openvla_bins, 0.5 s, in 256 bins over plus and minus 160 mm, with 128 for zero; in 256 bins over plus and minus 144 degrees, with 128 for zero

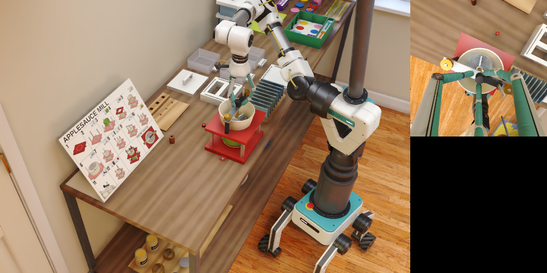R 127 -136 1767, -1 73 68, 57 -56 60, 30, tips 0 -20 199, 18 9 199, -21 12 200. Base. Camera 2119, 0 -73 -69

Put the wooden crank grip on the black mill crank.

126 116 115 128 128 128 48 128 128 128 128 128 128 129 127 128 128 128 128
